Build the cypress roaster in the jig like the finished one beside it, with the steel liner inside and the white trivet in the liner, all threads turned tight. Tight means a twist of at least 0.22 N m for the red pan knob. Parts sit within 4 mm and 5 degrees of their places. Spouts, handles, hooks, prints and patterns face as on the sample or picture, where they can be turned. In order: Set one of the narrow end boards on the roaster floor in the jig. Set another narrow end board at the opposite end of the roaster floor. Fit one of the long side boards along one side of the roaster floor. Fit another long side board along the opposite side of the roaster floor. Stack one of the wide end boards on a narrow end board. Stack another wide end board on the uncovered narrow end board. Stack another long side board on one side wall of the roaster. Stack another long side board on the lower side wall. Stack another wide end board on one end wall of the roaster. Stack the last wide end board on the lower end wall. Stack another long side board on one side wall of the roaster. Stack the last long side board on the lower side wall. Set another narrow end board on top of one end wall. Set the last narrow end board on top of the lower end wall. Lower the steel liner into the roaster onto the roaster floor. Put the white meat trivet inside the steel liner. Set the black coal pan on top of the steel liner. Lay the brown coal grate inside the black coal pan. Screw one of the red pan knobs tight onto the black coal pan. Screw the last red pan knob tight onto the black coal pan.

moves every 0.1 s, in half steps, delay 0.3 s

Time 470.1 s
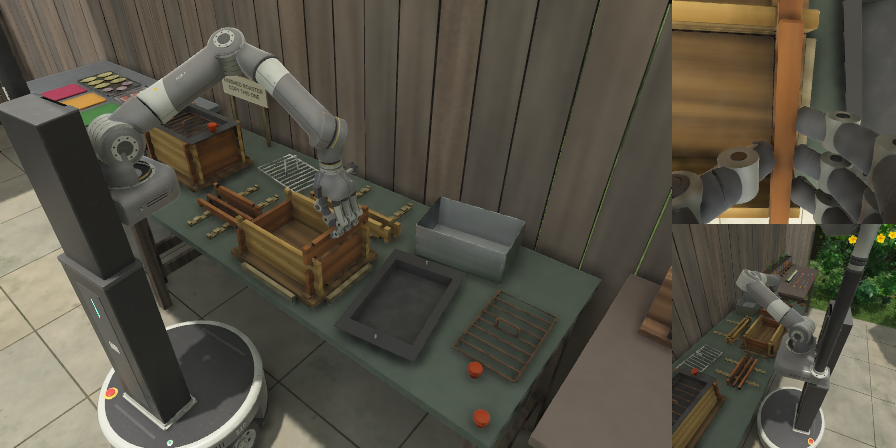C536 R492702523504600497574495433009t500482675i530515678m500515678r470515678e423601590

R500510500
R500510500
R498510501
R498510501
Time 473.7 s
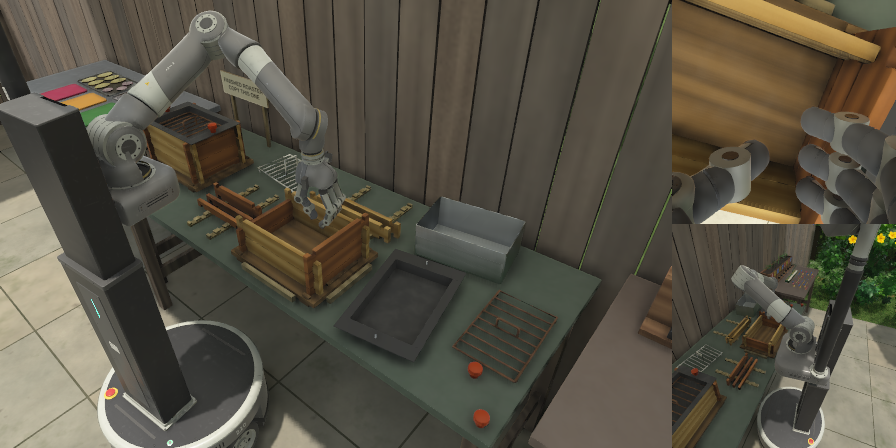C536 R476702540505600498592495462022t500476676i530521678m500521678r470522678e405589601

R428520574501468502500e433480527
R430520574501466502500e432480521
R430520574501466502500e432480516
R428520574499468503500
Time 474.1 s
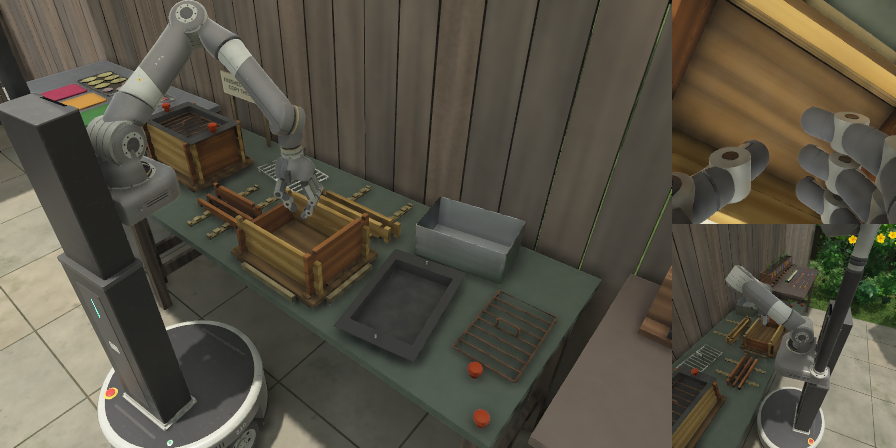C536 R458707559504600499599496485022t500476676i530521678m500521678r470522678e389584608

R429520576499468503500
R429520576501466502500
R430520574501466502500e435488508
R430518574499466503500e434494511
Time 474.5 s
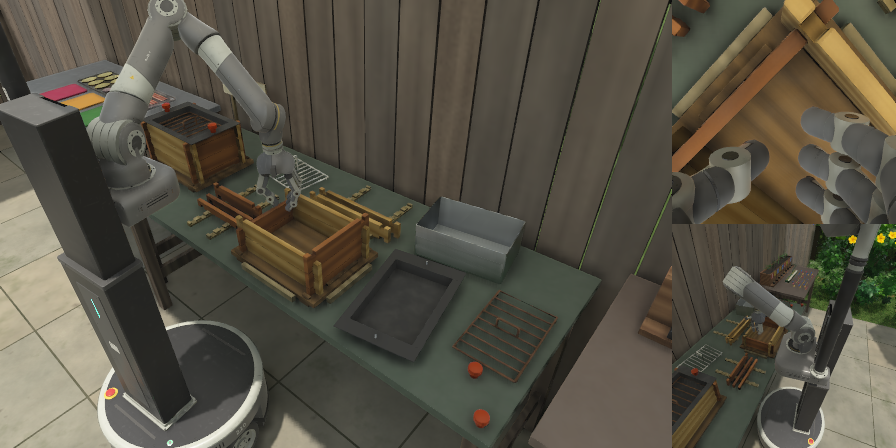C536 R443711575503600500599497511022t500476676i530521678m500521678r470522678e373580612

R429520576499468503500e435496508
R429520576501470502500e437498503
R428520574501472502500e437500503
R430522574501476502500e437504505
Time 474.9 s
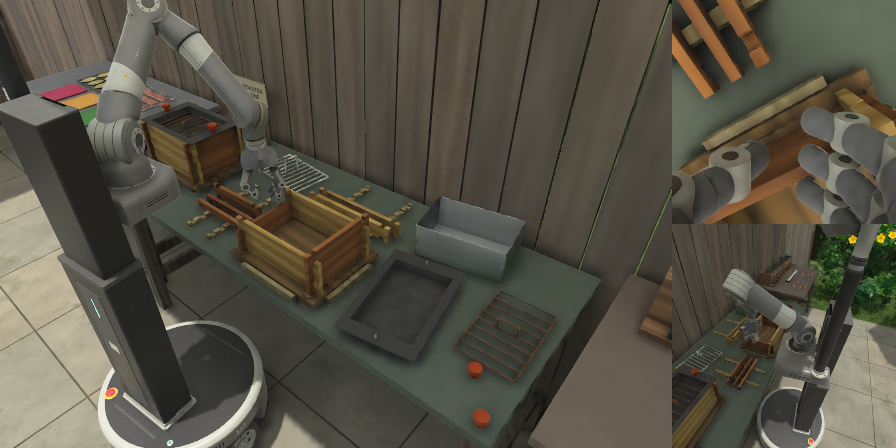C536 R429715590502600500594498533022t500476676i530521678m500521678r470522678e358578614

R430524575501476502500
R431526573499472503500
R440528564501468502500
R454528550501468502500e472514507
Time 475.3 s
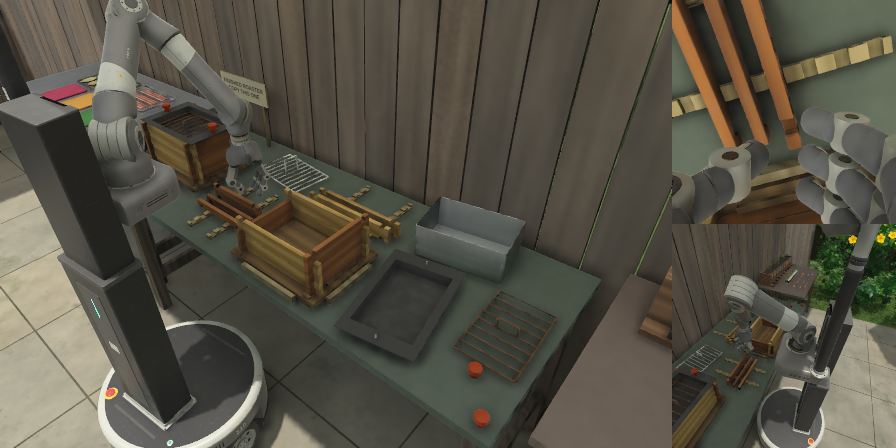C536 R413720606501600500586499552022t500476676i530521678m500521678r470522678e344579614

R470526533501474502500e487514509
R484520517501482502500
R494512505
R500504500500498500500
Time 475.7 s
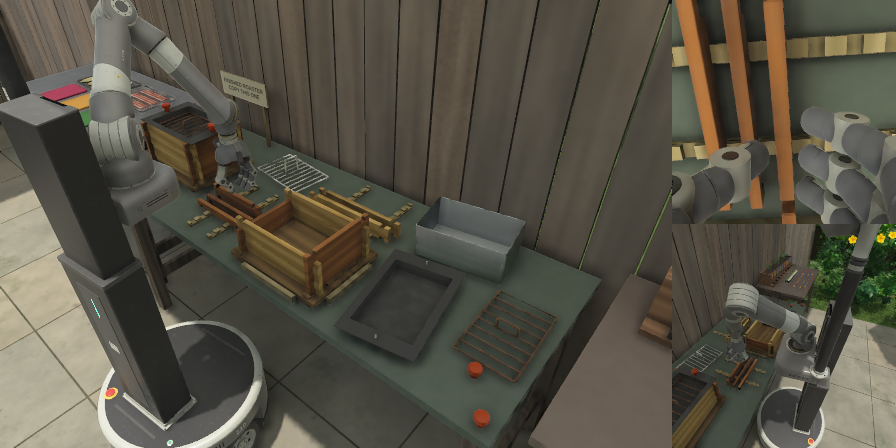C536 R400727620500600500570500572022t500476676i530521678m500521678r470522678e337582616

hold
R500498500
R500500500
R500514500
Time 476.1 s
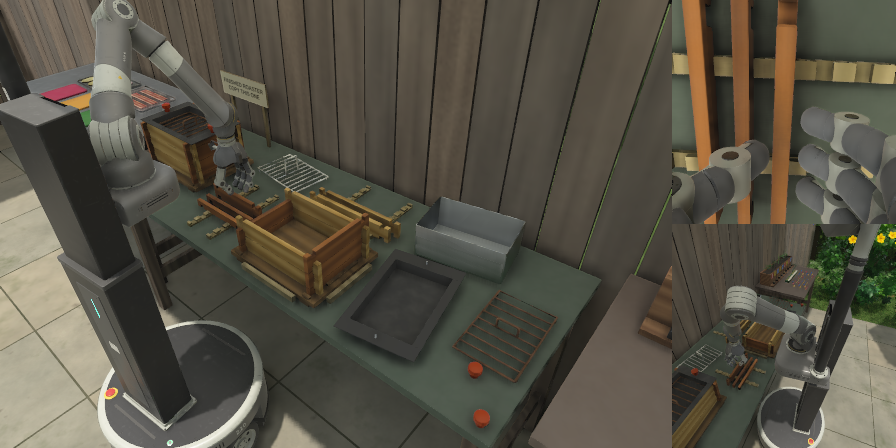C536 R400729621500600500567500574022t500476676i530521678m500521678r470522678e337583617

R500530500
R500534500
R500530500
R502518499
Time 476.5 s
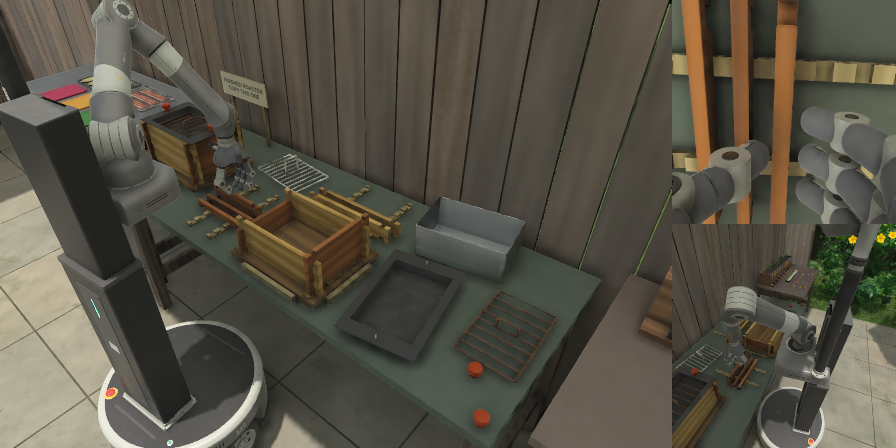C536 R399732621500600500567500574022t500476676i530521678m500521678r470522678e339585618

hold
hold
hold
Rt500504500i500495500m500495500r500494500
